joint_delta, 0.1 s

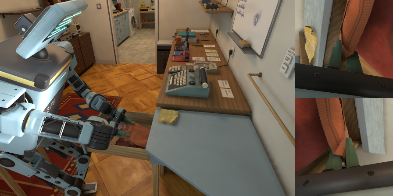R joints 94 0 -127 103 4 -105 44, 439 -2 731, 90 -8 -43, 43 -11 90, 9. L joints 28 31 -45 117 -18 -40 -40, 466 101 730, 82 -36 -44, -43 11 -90, 9. Torso joints 394. Base. Camera 546 -725 1459, 3 84 -55, 100 -5 -4

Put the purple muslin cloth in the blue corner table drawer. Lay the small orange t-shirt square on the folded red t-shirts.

R479485499487499493501496 L474513506507492510509495 B500500500
